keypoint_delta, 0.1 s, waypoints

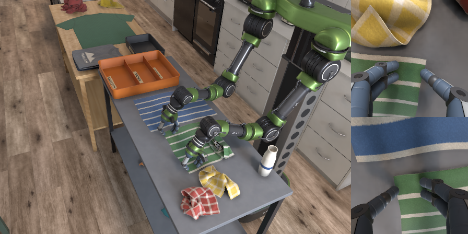R 19 1063 1103, 0 100 0, 90 -1 43, 35, tips 0 -27 146, 12 25 146, -12 26 147. L 137 1062 876, 0 100 0, -85 0 -52, 36, tips 0 27 146, 12 -26 146, -12 -26 147. Base. Camera 1083, 4 65 76, 100 -5 0

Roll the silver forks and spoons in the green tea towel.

R501505500503499501495499497t500500500i500500500m500500500 L500506501503500502496500497t500500500i500500500m500500500 B500500500
